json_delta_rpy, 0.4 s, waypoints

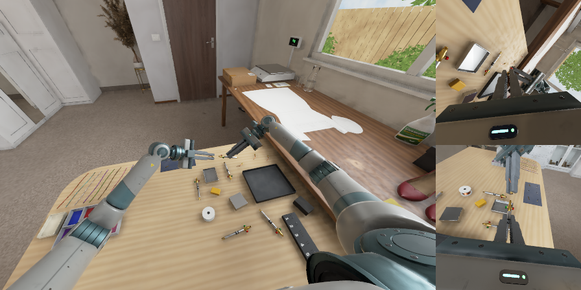R 642 -247 95, -5 82 -58, 100 5 -2, 9. L 637 -145 119, 14 -85 -51, 70 -28 65, 8. Base. Head -17 41. Camera 137 -26 654, 71 -22 -66, -29 -96 0

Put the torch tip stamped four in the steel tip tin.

{"right": {"position": {"x": -48.3, "y": -46.4, "z": -2.8}, "rotation": {"roll": -9.8, "pitch": 3.9, "yaw": -15.8}, "grip": 0.00}, "left": {"position": {"x": -12.8, "y": 7.7, "z": -16.8}, "rotation": {"roll": 22.8, "pitch": -21.9, "yaw": -12.0}, "grip": 0.00}}
